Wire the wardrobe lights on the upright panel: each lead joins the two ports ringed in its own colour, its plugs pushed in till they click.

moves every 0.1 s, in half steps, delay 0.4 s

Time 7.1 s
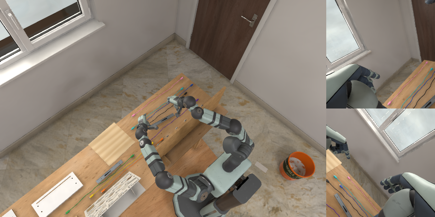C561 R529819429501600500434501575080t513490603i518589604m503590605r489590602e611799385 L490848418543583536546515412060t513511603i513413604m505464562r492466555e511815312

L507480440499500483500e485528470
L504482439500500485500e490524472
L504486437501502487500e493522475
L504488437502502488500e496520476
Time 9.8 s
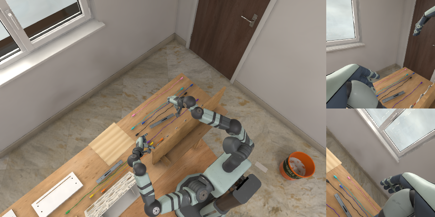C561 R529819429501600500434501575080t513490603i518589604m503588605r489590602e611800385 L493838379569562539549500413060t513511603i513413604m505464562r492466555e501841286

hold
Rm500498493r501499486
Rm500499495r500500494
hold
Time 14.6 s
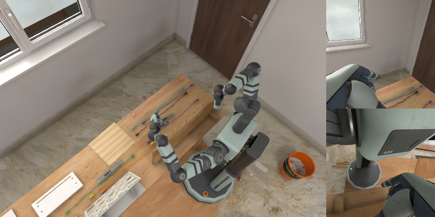C561 R617863462524584549494552415060t513489603i513588604m505536562r491533556e661803492 L514837422561562550563500423060t513511603i513413604m505464562r492466555e539841330

hold
hold
R509506505500500500500
hold
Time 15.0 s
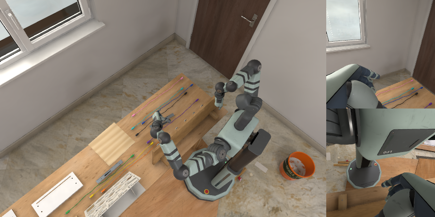C561 R617862463524584549494552415060t513489603i513588604m505536562r491533556e661803494 L514838422561561550564500423060t513511603i513413604m505464562r492466555e540841332

hold
hold
hold
hold
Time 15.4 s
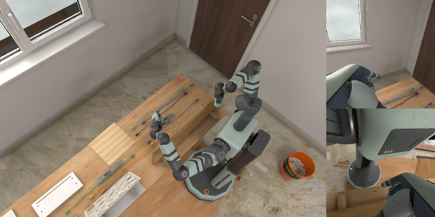C561 R617863463524584549494552415060t513489603i513588604m505536562r491533556e662803494 L514837423561562550564500423060t513511603i513413604m505464562r492466555e540841332

R506504498 L507502501 B500496500
B499484500
B497468500
B495454500
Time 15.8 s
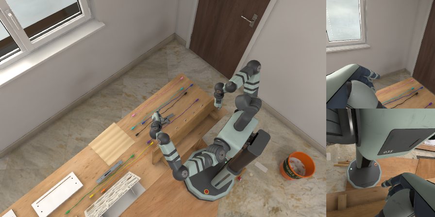C561 R617863463524584549494552415060t513489603i513588604m505536562r491533556e661803494 L514838422561561550564500423060t513511603i513413604m505464562r492466555e540841332

R516506513 B495448500
B496451501
B497460501
B498476500
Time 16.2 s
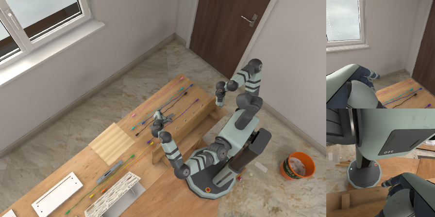C561 R625862470524583550494552415060t513489603i513588604m505536562r491533556e670804503 L521838430561561551564500423060t513511603i513413604m505464562r492466555e547840340

hold
hold
L364524478
R377478437511496485500 L330484458520494500500
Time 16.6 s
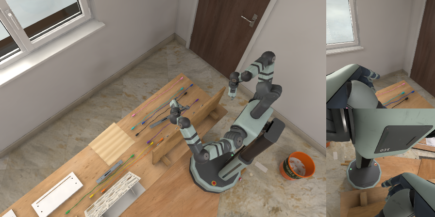C561 R648863488521585549492551414060t513489603i513588604m505536562r491533556e672802514 L547834447558565550564503423060t513511603i513413604m505464562r492466555e558841358

R378466428516492482500 L298448460529486512500
R383460435516494487500 L288422467534474518500
R406454442511498495500 L320410466534468518500
R450454445 L385414456529470512500
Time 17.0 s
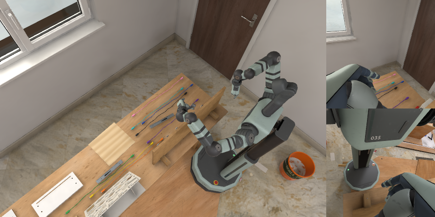C561 R647867486521587546491548413060t513489603i513588604m505536562r491533556e666804510 L552843442567561542559490420060t513511603i513413604m505464562r492466555e556841357

R508472464503498503500 L465424469518480507500
R574496505 L556456509500498500500
R589484505501498506500 L574416516507490512500 B498502499
R567486495 L552422504510488513500
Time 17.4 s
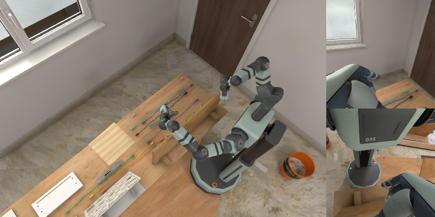C561 R624862475526582550495553416060t513489603i513588604m505536562r491533556e663800497 L518839436557559557567505426060t513511603i513413604m505464562r492466555e556838356

R535492474 L530466474
R497502473 L498514470
R465510493 L463526494498502496500
R445512513 L441532521
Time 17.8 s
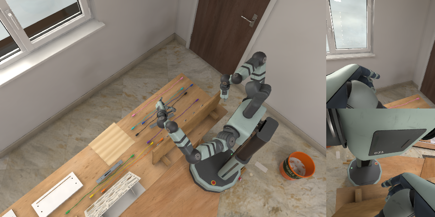C561 R634859480523582552496555416060t513489603i513588604m505536562r491533556e674799506 L523824442549557565573513433060t513511603i513413604m505464562r492466555e560838352

R436508512 L431530521
L418522502502500488500
L396498486
hold
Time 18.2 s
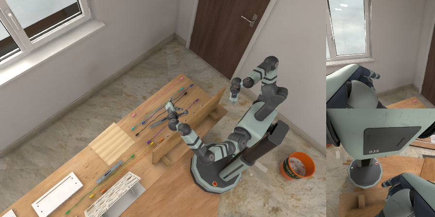C561 R644860474521582553494556417060t513489603i513588604m505536562r491533556e666799498 L534824436548560564571515432060t513511603i513413604m505464562r492466555e558838353

R425476441 L376446453522482501500
R427470431 L374432445526478504500 B500499502
R434472437 L384432452524478505500 B500497501
R446480451 L399440463 B500494500
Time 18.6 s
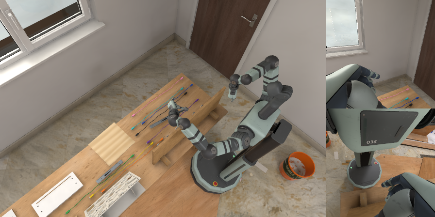C561 R642863481523583551493553416060t513489603i513588604m505536562r491533556e665800501 L537833442556561555567505426060t513511603i513413604m505464562r492466555e556839357

R463486464505498496500 L421446473 B501492500
R480490474 L446456482 B503491500
R492490477 L461456484 B500503501
R503496486 L476466491507492497500 B500506502
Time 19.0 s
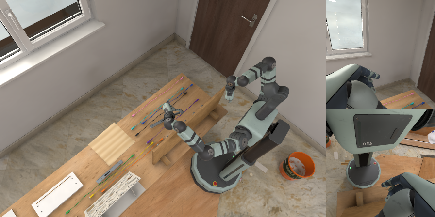C561 R636860476523582552494554416060t513489603i513588604m505536562r491533556e664799497 L527830437552559561570511430060t513511603i513413604m505464562r492466555e557838357

R506502493 L487480499504498494500
R508506499503496492500 L492492506501500493500
R516506502 L505492511499502494500
R523502508 L522496515497506497500
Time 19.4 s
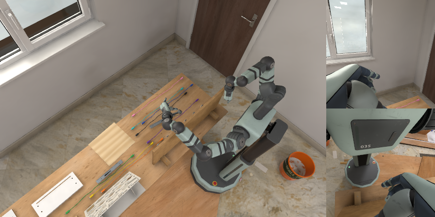C561 R634858475522582552493555417060t513489603i513588604m505536562r491533556e665798498 L525826437548559565573515433060t513511603i513413604m505464562r492466555e558838356

R525494513496502502500 L544500520494510501500
R532490513494502507500 L555498518495510504500
R532496508495502509500 L548498506
R524504509 L529502503497502503500
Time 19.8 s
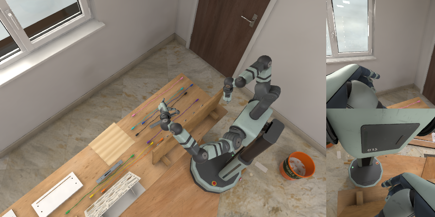C561 R633860475525580554497557418060t513489603i513588604m505536562r491533556e670798501 L522828437551557564573511432060t513511603i513413604m505464562r492466555e559838353

R506508508 L509506507
R487508506501500497500 L489512505
R480504498499500498500 L478510499501500497500 B500501500
hold
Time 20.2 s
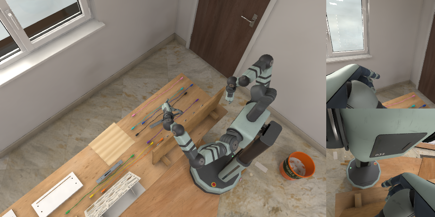C561 R639859474522583551493554416060t513489603i513588604m505536562r491533556e679800505 L531827436552560561569512429060t513511603i513413604m505464562r492466555e560839349

hold
L475506502
hold
hold
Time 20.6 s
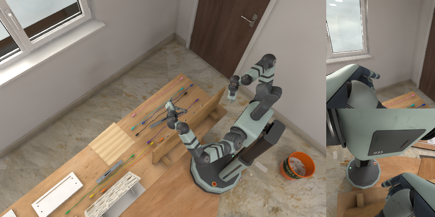C561 R641860476521583551493553416060t513489603i513588604m505536562r491533556e675800505 L533827438551560561570512430060t513511603i513413604m505464562r492466555e559840350

L502492506 B494508500
B494510498
B497506496
L512494497 B501501499
